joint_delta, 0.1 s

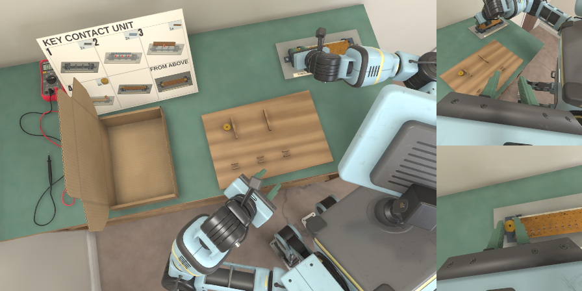R joints 123 35 -84 97 -136 86 80, 686 -214 68, 67 -23 -70, -32 -95 0, 22. L joints 99 49 -10 128 -61 94 2, 367 185 267, 14 -78 -61, -98 -18 0, 40. Torso joints 284. Base. Camera 353 355 1049, 20 -14 -97, -55 -83 1

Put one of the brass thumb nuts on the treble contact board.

R491500497499491494504495
